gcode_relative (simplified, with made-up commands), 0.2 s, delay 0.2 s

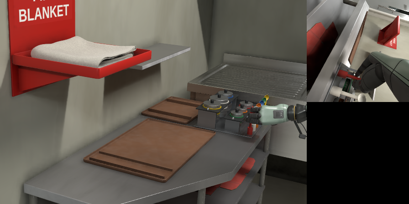R 562 199 76, 82 46 -33, -45 89 11, 4, tips 20 40 149, 21 74 151, 8 53 84, -13 49 75. Base. Camera -1286 713 716, 95 -5 -30, -3 -100 5

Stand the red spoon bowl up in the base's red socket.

G91 G1 X-5.4 Y-2.7 Z1.9 A0.0 B0.0 C0.0 S6.5
M100 (thumb) 0.0 -3.2 0.0
M100 (index) 0.1 2.0 0.0
M100 (middle) 0.0 0.3 1.0
